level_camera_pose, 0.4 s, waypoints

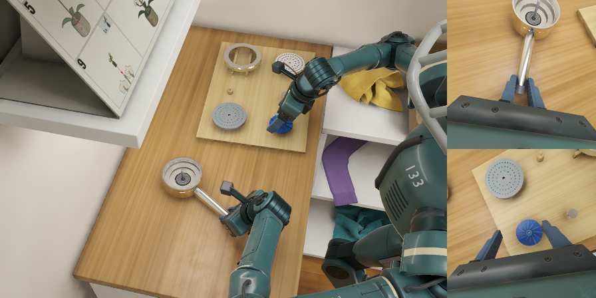R 143 1007 877, -38 91 17, 39 -1 92, 84. L 11 1055 602, -42 81 40, 69 0 73, 22. Base. Camera 1077, 0 80 61, 100 0 0
R536752469462591517539499592084 L503764400458581540569500573022 B500500500

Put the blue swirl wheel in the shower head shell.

R539752472463591518542499591084 L503764400458581540569500573000
